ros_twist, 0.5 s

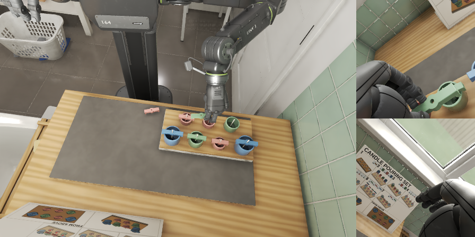R 492 -24 508, 10 -5 -99, 97 -23 11, 81, tips 13 -10 103, 18 89 104, 3 90 105, -11 90 102, -24 88 86. L 500 294 155, 0 -1 -100, -100 -8 0, 9, tips 12 -29 105, 20 -49 106, 5 -51 105, -9 -35 48, -18 -34 44. Base. Camera 822 157 713, -48 7 -87, 3 100 6

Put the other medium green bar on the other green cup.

right_twist: {linear: {x: 0.000, y: 0.000, z: 0.000}, angular: {x: 0.00, y: 0.00, z: 0.00}}
right_gripper: {position: 0.081}
right_thumb: {thumb_x: 0.000, thumb_y: 0.000, thumb_z: 0.000}
right_index: {index_x: 0.000, index_y: 0.000, index_z: 0.000}
right_middle: {middle_x: 0.000, middle_y: 0.000, middle_z: 0.000}
right_ring: {ring_x: 0.000, ring_y: 0.000, ring_z: 0.000}
right_little: {little_x: 0.000, little_y: 0.000, little_z: 0.000}
left_twist: {linear: {x: -0.019, y: 0.199, z: -0.039}, angular: {x: 0.01, y: 0.00, z: -0.34}}
left_gripper: {position: 0.000}
left_thumb: {thumb_x: 0.000, thumb_y: 0.000, thumb_z: 0.000}
left_index: {index_x: 0.000, index_y: 0.000, index_z: 0.000}
left_middle: {middle_x: 0.000, middle_y: 0.000, middle_z: 0.000}
left_ring: {ring_x: 0.000, ring_y: 0.000, ring_z: 0.000}
left_little: {little_x: 0.000, little_y: 0.000, little_z: 0.000}
cmd_vel: {linear: {x: 0.000, y: 0.000}, angular: {z: 0.000}}
